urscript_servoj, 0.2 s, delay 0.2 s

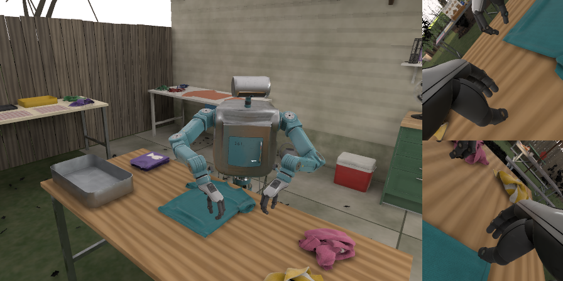R joints 85 27 -72 61 84 -57 -18, 673 -147 888, 0 0 -100, 69 72 0, 30, tips 15 25 124, 21 70 125, 4 70 125. L joints 68 23 -49 82 58 -72 -4, 615 89 890, 1 0 -100, -69 72 0, 35, tips 15 -22 124, 21 -72 125, 4 -72 125. Torso joints 245. Base. Camera 1657 -106 1576, -94 -6 -34, -7 100 2
servoj([1.4871, 0.4697, -1.2539, 1.0561, 1.4586, -0.9977, -0.3178]) # right
rq_move(175) # right
set_thumb([0.015, 0.025, 0.124]) # right
set_index([0.021, 0.070, 0.125]) # right
set_middle([0.004, 0.070, 0.125]) # right
servoj([1.1932, 0.3950, -0.8480, 1.4279, 1.0043, -1.2622, -0.0782]) # left
rq_move(161) # left
set_thumb([0.015, -0.022, 0.124]) # left
set_index([0.021, -0.072, 0.125]) # left
set_middle([0.004, -0.072, 0.125]) # left
set_torso([0.245])
set_base([0.000, 0.000, 0.0000])

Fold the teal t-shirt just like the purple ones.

servoj([1.4717, 0.4237, -1.2261, 0.9101, 1.5076, -0.9957, -0.4707]) # right
rq_move(193) # right
set_thumb([0.015, 0.028, 0.124]) # right
set_index([0.021, 0.068, 0.125]) # right
set_middle([0.004, 0.067, 0.125]) # right
servoj([1.1158, 0.3952, -0.8870, 1.6247, 0.9149, -1.2903, 0.0759]) # left
rq_move(162) # left
set_middle([0.004, -0.071, 0.125]) # left
set_base([0.000, 0.000, -0.0003])
